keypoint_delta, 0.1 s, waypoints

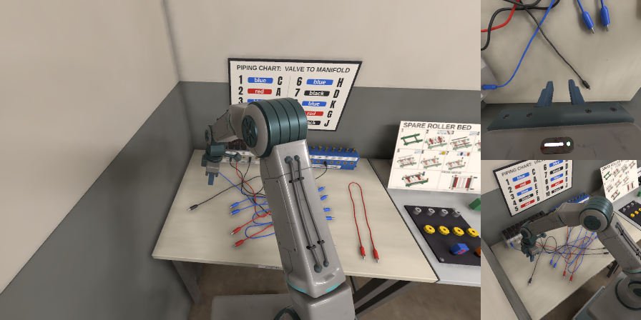R -120 610 569, -19 98 0, -1 0 -100, 30. Base. Camera 706, 0 66 75, 100 0 0

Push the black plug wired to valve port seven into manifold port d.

R447514457480499473526500484 B500500500
